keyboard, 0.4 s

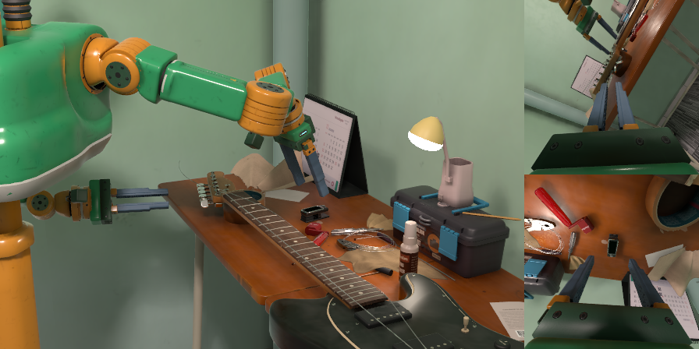R 90 510 1462, 32 92 21, -55 0 84, 65. L -197 547 1484, 99 0 15, 8 82 -57, 14. Camera 585, 0 32 95, 100 1 0

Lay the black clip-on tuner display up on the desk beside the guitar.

R> r28 k5 j7 z14
